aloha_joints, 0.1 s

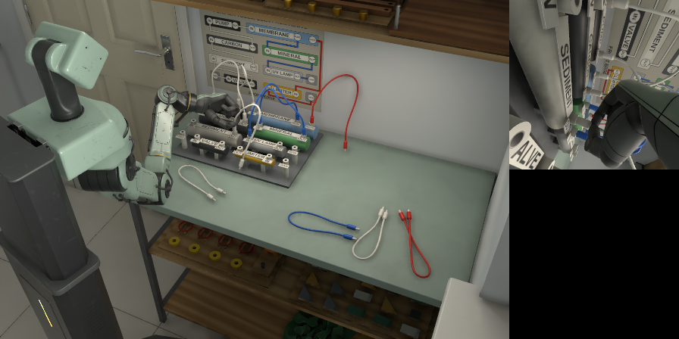R joints -37 35 82 -66 -89 -14, 698 178 116, 15 -89 -44, 98 17 -1, 0, tips 23 46 129, 25 62 130, 8 54 79, -14 50 70. Torso joints 532. Base. Camera -414 -946 1249, 55 52 -65, 66 -75 -4
[-0.649, 0.605, 1.433, -1.149, -1.550, -0.238, 0.00, 0.023, 0.046, 0.129, 0.025, 0.062, 0.130, 0.008, 0.054, 0.079, -0.014, 0.050, 0.070, 0.532, 0.000, 0.000, 0.000]

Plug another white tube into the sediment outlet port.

[-0.653, 0.605, 1.435, -1.152, -1.555, -0.249, 0.00, 0.025, 0.065, 0.117, 0.029, 0.043, 0.117, 0.008, 0.054, 0.079, -0.014, 0.050, 0.069, 0.531, 0.000, 0.000, 0.000]
